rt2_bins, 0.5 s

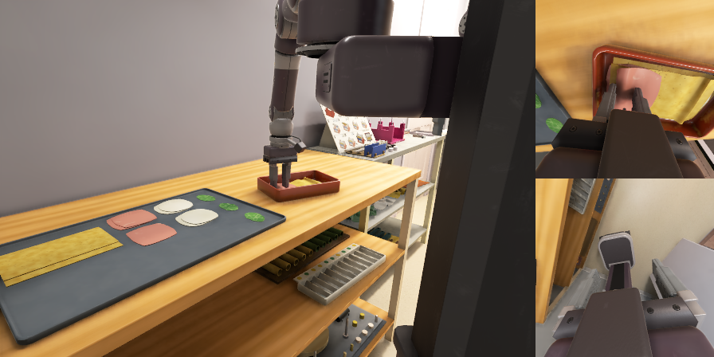R 322 -139 1098, 0 0 -100, 0 -100 0, 94. L 522 276 892, -1 0 -100, 50 -87 0, 32. Base. Camera -437 267 1195, 96 5 -29, 5 -100 2

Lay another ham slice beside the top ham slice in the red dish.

0 128 128 128 128 128 128 0 128 130 128 128 128 128 169 128 128 128
